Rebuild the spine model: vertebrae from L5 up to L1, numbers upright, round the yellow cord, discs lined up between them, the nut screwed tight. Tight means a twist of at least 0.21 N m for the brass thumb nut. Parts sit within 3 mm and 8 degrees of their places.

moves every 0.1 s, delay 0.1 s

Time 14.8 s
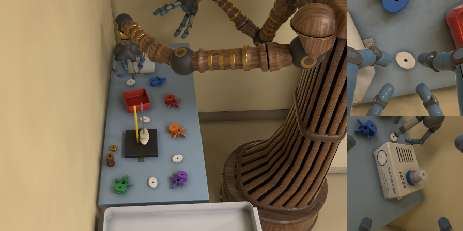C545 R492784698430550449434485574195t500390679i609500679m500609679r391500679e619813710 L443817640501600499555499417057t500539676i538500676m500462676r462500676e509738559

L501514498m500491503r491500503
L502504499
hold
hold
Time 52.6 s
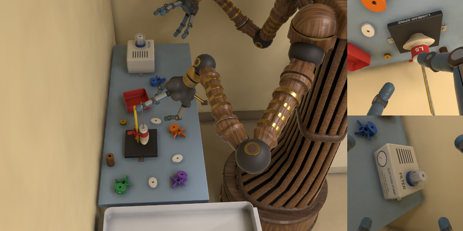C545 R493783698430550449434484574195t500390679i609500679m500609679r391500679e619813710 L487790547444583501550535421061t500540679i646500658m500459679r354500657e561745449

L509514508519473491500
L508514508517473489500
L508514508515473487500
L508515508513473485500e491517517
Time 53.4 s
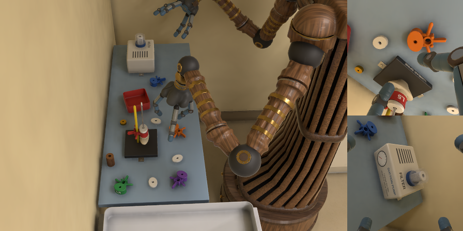C545 R493783698430550449434484574195t500390679i609500679m500609679r391500679e619813710 L494804553478597507597522507062t500541679i646500658m500459679r354500657e559765460

L504514505504473481500e480484506
L504515504502473481500e480482505
L503516504501476483500e484491508
L503516503500483487500e492505510
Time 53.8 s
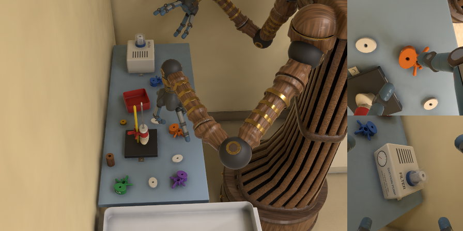C545 R493783698430550449434484574195t500390679i609500679m500609679r391500679e619813710 L497811555503600508588493547062t500541679i646500658m500459679r354500657e550758463

L504516502500489492500e498510508
L503510501500495497500
L502503501500499499500
hold
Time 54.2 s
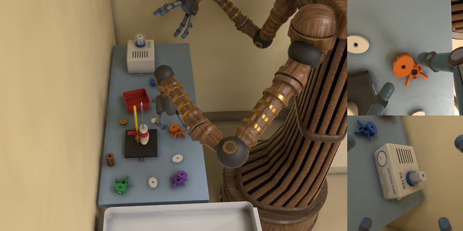C545 R493783698430550449434484574195t500390679i609500679m500609679r391500679e619813710 L498817556513599509579484559062t500541679i646500658m500459679r354500657e548760465

L501499500
L501501500
L501511500500500501500
L501521499501500501500
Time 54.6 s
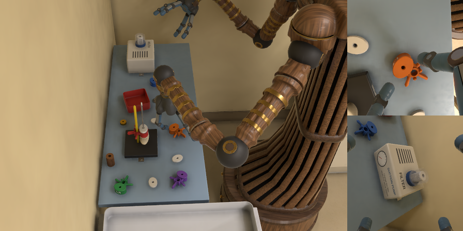C545 R493783698430550449434484574195t500390679i609500679m500609679r391500679e619813710 L498817557513599509579484559062t500541679i646500658m500459679r354500657e548760466

L501522499
L501518499500500501500
L500510500
hold
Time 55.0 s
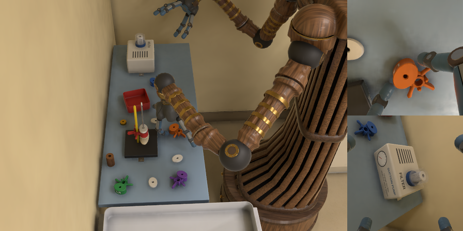C545 R493783698430550449434484574195t500390679i609500679m500609679r391500679e619813710 L498827556512599510579484559061t500541679i646500658m500459679r354500657e551765466

hold
Lt500498500m500502500
Lt500492500m500508500
Lt500489500m500512500
Lt500488500m500512500
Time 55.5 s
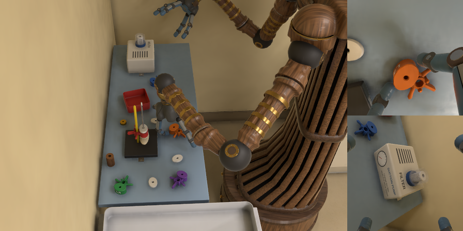C545 R493783698430550449434484574195t500390679i609500679m500609679r391500679e619813710 L498827557512599510579485559056t500538679i646500658m500462679r354500657e551766466

Lt500491500m500509500
Lt500498498i499500500m500505497r501500501
Lt500495496i496500503m500510494r507500506
Lt500493494i492500506m500513492
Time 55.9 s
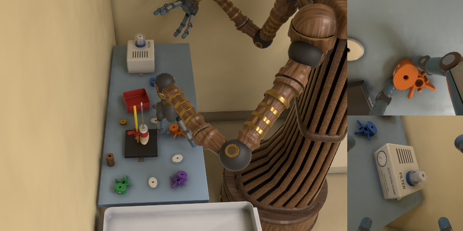C545 R493783698430550449434484574195t500390679i609500679m500609679r391500679e619813710 L498827557512599510579485559045t500532680i645500658m500467681r354500657e551766466

Lt500492496i492500506m500512494r508500506
Lt500491496i492500506m501512495r508500506
Li492500506r508500506
Li492500505r508500505
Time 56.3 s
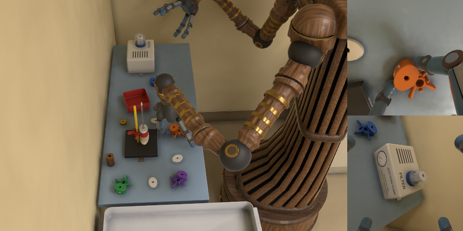C545 R493783698430550449434484574195t500390679i609500679m500609679r391500679e619813710 L498827557512599510579485559044t500532678i636500665m499468678r363500665e551766466

Li492500505m500513495r508500505
L502498500i492500505r508500505
L503491499i492500505r508500505
L506481499500502500500i491500504r509500505e497490496
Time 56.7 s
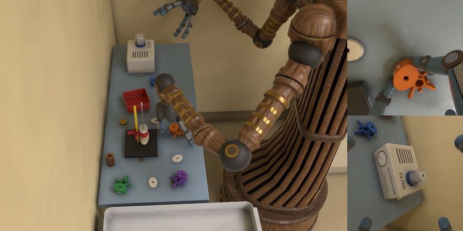C545 R493783698430550449434484574195t500390679i609500679m500609679r391500679e619813710 L498827557512599510579485559044t500531678i627500671m500468679r373500671e551766466

L514473497500507501500i492500504e497484492
L520467496500514502500
L518463495500522503500i497500502r503500501
L512462493500529503500
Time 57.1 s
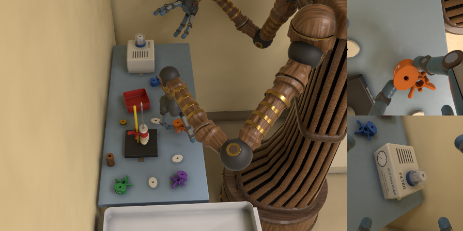C545 R493783698430550449434485574195t500390679i609500679m500609679r391500679e619813710 L503816555511599508586486550044t500531678i617500676m500468679r381500676e551760462

L507463493500532503500e491469492
L503463492500533503500e490467494
L500462492499533502500
L497462492499532502500
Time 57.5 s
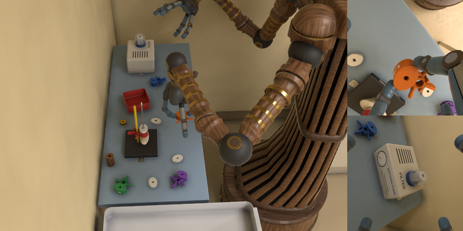C545 R493783698430550449434484574195t500390679i609500679m500609679r391500679e619813710 L506800552508600504600492505044t500531678i616500677m500468679r384500677e549747458

L494464492499532501500
L492465491499532501500
L489465491498532501500e490470501
L486467490498532501500e490470503
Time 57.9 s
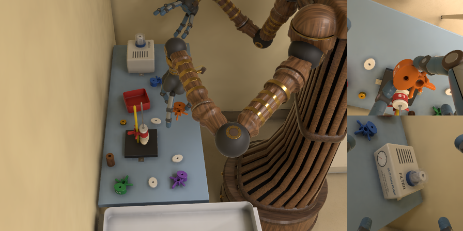C545 R493783698430550449434484574195t500390679i609500679m500609679r391500679e619813710 L504783548506600499590495456044t500531678i616500677m500468679r384500677e545734457

L483469491497531500500e490475504
L482471491497531500500e491467504
Re499500501 L478474491497531500500e494447502
L474476491497531500500e497434503
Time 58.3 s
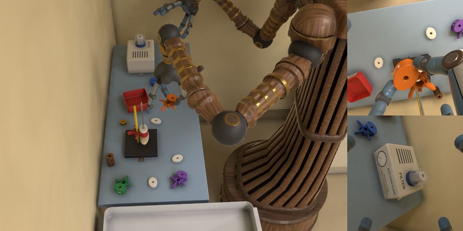C545 R493783698430550449434484574195t500390679i609500679m500609679r391500679e619813710 L496770544503600493558493419044t500531678i616500677m500468679r384500677e541721458

L471479491497532499500e496444508
L469484492497532499500e494460512
L465490492497530499500e491471515
L462495493497526499500e488484516
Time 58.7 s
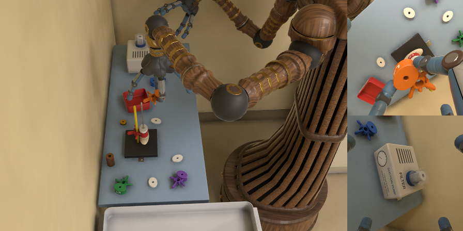C545 R493783698430550449435484574195t500390679i609500679m500609679r391500679e619813710 L485762540501599489519489402044t500531678i616500677m500468679r384500677e540697461

L467500494498517500500
L475502496499508501500
L487502498
L497501499
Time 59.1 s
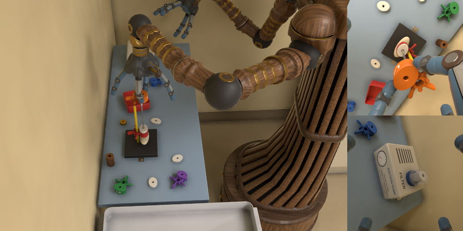C545 R492783698430550449434485574195t500390679i609500679m500609679r391500679e619813710 L468760537499599485485485402044t500531678i616500677m500468679r384500677e535693467

L502500500500500501500
L502499500
hold
L501500500500500501500
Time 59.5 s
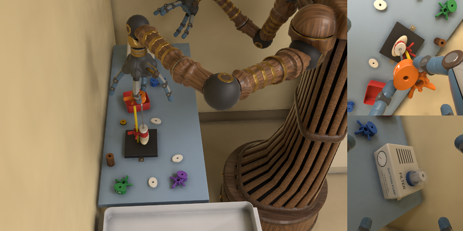C545 R493783698430550449434484574195t500390679i609500679m500609679r391500679e619813710 L467761537498599485484485402044t500531678i616500677m500468679r384500677e535694467

L502504499501501502500
L503508499502502504500
L502510499502501503500
L502511500
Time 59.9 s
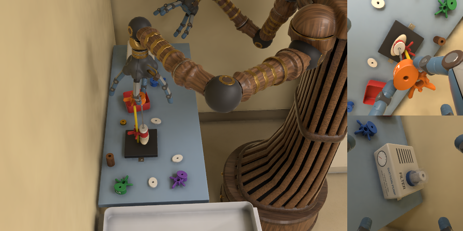C545 R493783698430550449434485574195t500390679i609500679m500609679r391500679e619813710 L467763536495599487483486402044t500531678i616500677m500468679r384500677e536696465

L501513500e498505501
L501515500
L502515500501501503500
L503516500502501507500
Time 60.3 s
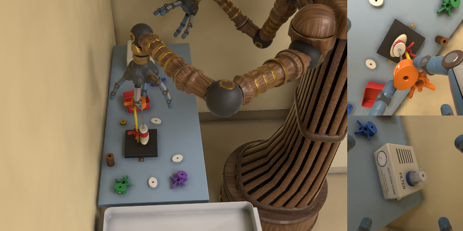C545 R493783698430550449434484574195t500390679i609500679m500609679r391500679e619813710 L467769536494599487484486402044t500531678i616500677m500468679r384500677e536698464

L503515499502501511500
L504514499503502515500
L504514499503503517500
L504514499503502518500e521515481
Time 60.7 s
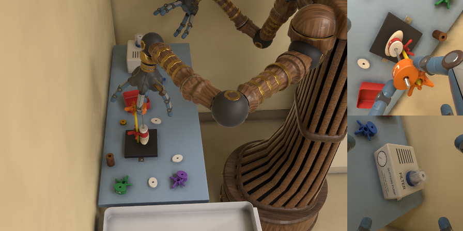C545 R493783698430550449434484574195t500390679i609500679m500609679r391500679e619813710 L467776536479597491483487402044t500531678i616500677m500468679r384500677e542704458

L504514499503502518500t500492498m499514494r501500500
L504514499503502517500
L503515499503502516500
L503517499503502514500
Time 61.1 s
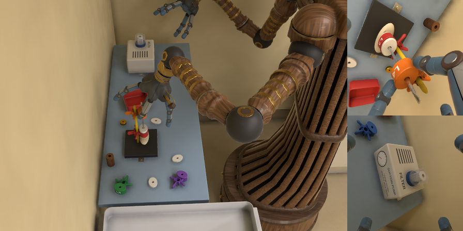C545 R493783698430550449434484574195t500390679i609500679m500609679r391500679e619813710 L467782536454589496484487402044t500531679i616500677m500468679r385500677e552712449

L503522500502502509500
L502526500501501504500
L501527500
L501524500e498514504
